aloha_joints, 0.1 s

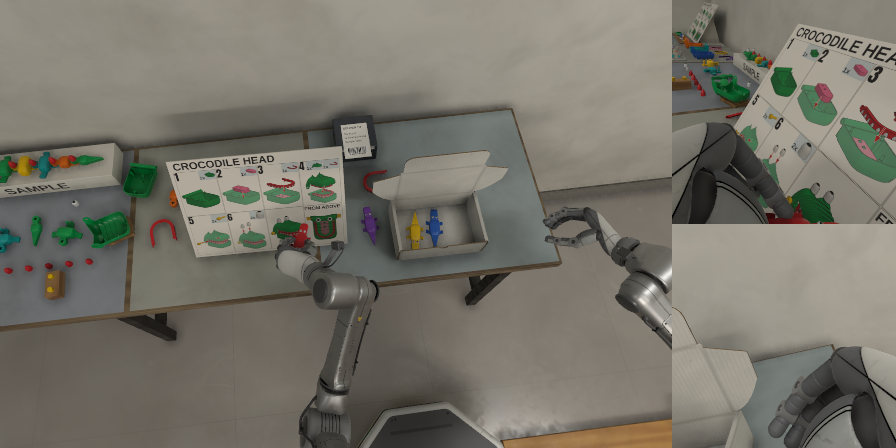R joints 8 53 -11 126 48 -51 74, 601 -288 182, 22 73 -64, 96 -28 0, 24, tips 15 30 134, 24 71 136, 7 71 136, -11 72 131. L joints 19 12 -12 109 -25 -87 101, 674 312 132, 65 -16 -74, -26 -96 -2, 11, tips 15 -31 134, 17 -69 135, 7 -48 68, -11 -46 60. Torso joints 718. Base. Camera 253 254 1209, 39 -3 -92, -13 -99 -2
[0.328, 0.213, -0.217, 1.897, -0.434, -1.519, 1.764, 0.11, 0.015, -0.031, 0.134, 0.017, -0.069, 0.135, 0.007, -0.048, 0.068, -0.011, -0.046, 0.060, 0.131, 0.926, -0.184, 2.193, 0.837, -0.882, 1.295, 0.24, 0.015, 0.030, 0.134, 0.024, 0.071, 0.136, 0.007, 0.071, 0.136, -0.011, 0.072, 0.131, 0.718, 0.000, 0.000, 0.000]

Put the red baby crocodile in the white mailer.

[0.367, 0.209, -0.347, 1.900, -0.441, -1.599, 1.823, 0.00, 0.015, -0.042, 0.131, 0.018, -0.058, 0.132, 0.007, -0.048, 0.068, -0.011, -0.046, 0.060, 0.131, 0.926, -0.183, 2.193, 0.838, -0.882, 1.295, 0.24, 0.015, 0.030, 0.134, 0.025, 0.071, 0.136, 0.007, 0.072, 0.136, -0.011, 0.072, 0.131, 0.718, 0.000, 0.000, 0.000]
